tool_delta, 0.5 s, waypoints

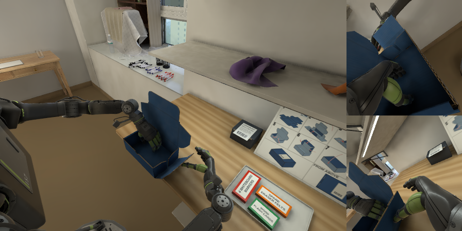R 82 558 434, -73 19 66, 66 -7 75, 85, tips 14 -3 125, 21 94 126, 4 100 125, -13 99 121, -28 99 105. L -120 631 560, 5 100 5, -76 1 65, 61, tips 14 -8 124, 21 -85 125, 4 -83 125, -13 -85 122, -28 -87 109. Base. Camera 1518, 0 61 79, 100 -1 0

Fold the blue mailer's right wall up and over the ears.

R499502503501501505502t501497499i500504499m500498500r500500500l500499501 L502502510500500500497t501497500i500501501m500499500r500500500 B500500500
